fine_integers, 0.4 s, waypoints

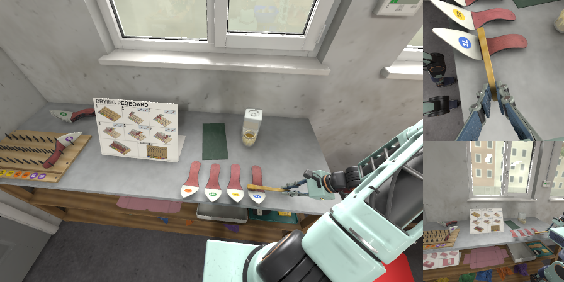R 369 -154 38, 23 47 -85, 97 -3 24, 13. Base. Head 6 49. Camera -2 144 757, 66 7 -75, 10 -99 0
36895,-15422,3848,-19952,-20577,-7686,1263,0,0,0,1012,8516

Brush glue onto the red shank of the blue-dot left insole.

36717,-18786,3755,-19978,-20591,-7656,851,-1,8,0,982,8502
